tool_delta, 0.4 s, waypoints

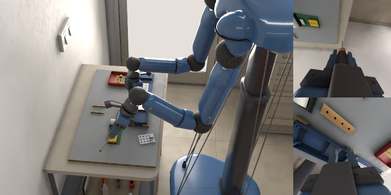R -63 1398 1551, 0 100 0, -64 0 77, 32. L -138 1221 1133, -48 88 -4, -12 -11 -99, 33. Base. Camera 1468, 0 67 74, 100 0 0

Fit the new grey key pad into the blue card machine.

R518450500501500439500 L500500500500500500467 B500500500
